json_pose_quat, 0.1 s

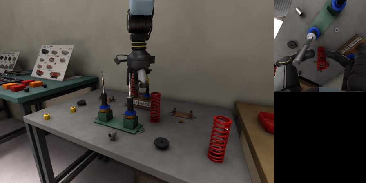R 690 -35 158, 3 0 -100, 84 55 2, 30, tips 0 -28 158, 30 120 161, 0 26 160, -30 123 159. Camera 141 -244 343, 89 35 -30, 37 -93 0
{"arm": {"position": [0.690, -0.035, 0.158], "rotation": [0.012, 0.475, 0.880, 0.006], "gripper": 0.030, "thumb": [0.000, -0.028, 0.158], "index": [0.030, 0.120, 0.161], "middle": [0.000, 0.026, 0.160], "ring": [-0.030, 0.123, 0.159]}}

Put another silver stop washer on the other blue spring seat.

{"arm": {"position": [0.725, -0.018, 0.131], "rotation": [0.011, 0.360, 0.933, 0.003], "gripper": 0.034, "thumb": [0.000, -0.030, 0.158], "index": [0.030, 0.125, 0.157], "middle": [0.000, 0.028, 0.161], "ring": [-0.030, 0.125, 0.157]}}
